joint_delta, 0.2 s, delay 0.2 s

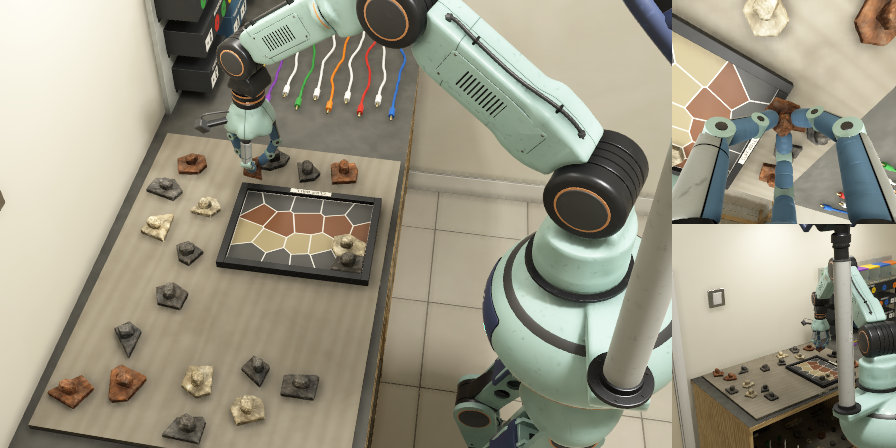R joints 21 49 77 2 49 66, 562 -224 90, 1 -1 -100, 2 -100 1, 16, tips 0 -15 145, 15 8 145, -13 8 146. Torso joints 315. Base. Camera 222 876 1145, 11 -67 -73, -99 -17 1

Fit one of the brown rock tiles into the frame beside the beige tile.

R504368784510356583485t500511494i488493493m515491491 B500500500
